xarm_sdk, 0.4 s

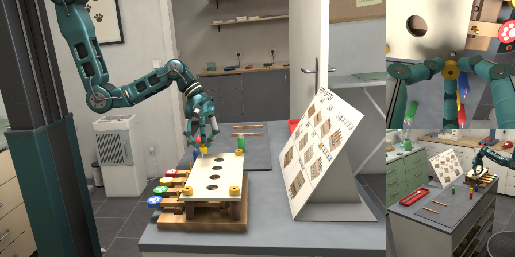R 447 -13 138, 0 0 -100, -91 42 0, 20, tips 0 -18 152, 17 10 152, -15 9 152. Base. Camera 612 -959 466, -19 94 -28, 98 17 -10
arm.set_servo_cartesian([447.0, -13.0, 137.5, -179.9, 0.2, -114.7])
arm.set_gripper_position(115)
arm.move_thumb(0.0, -18.0, 152.0)
arm.move_index(16.6, 9.6, 152.1)
arm.move_middle(-15.4, 8.9, 151.7)
base.move(0.0, 0.0, 0.0)

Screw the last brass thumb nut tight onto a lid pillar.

arm.set_servo_cartesian([443.6, -20.3, 134.6, -179.8, 0.0, -114.1])
arm.set_gripper_position(30)
arm.move_thumb(0.0, -9.3, 148.2)
arm.move_index(5.0, 2.4, 146.1)
arm.move_middle(-4.6, 2.6, 146.0)
base.move(-0.1, 0.0, 0.0)
